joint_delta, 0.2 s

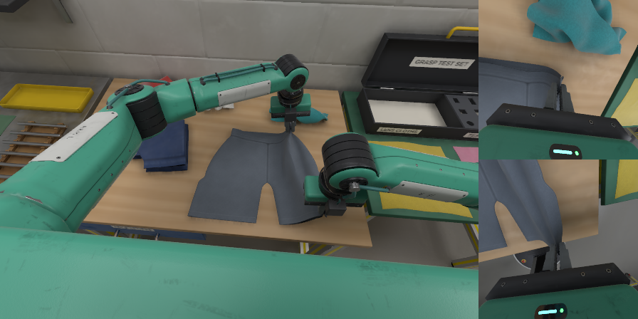R joints 56 44 -74 142 -112 112 -87, 333 -180 921, 1 -14 -99, -1 -99 14, 7. L joints 70 3 -81 70 73 -80 65, 623 -119 869, 1 -18 -98, 0 -98 18, 7. Torso joints 655. Base. Head 5 57. Camera 125 4 1432, 54 5 -84, 9 -100 0

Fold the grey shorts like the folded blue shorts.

R558451468488549514556501 L497524513525510506496499 B500500500
